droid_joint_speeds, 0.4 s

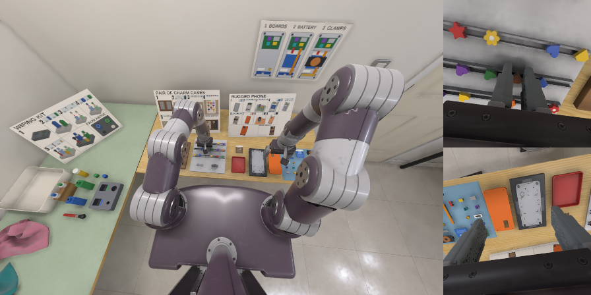R joints 11 15 26 123 0 16 -11, 336 -242 1050, 0 0 -100, 0 100 0, 94. L joints -8 67 22 75 -1 16 8, 473 134 830, 0 1 -100, 1 100 1, 17. Torso joints 851. Base. Camera 9 3 1709, 48 3 -88, 6 -100 0

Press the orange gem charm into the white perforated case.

[0.00, 0.00, 0.00, 0.00, 0.00, 0.00, 0.00, 0.00, 0.05, -0.15, 0.03, 0.12, 0.00, 0.00, -0.05, 1.00, 0.000, 0.000, 0.000, 0.000]
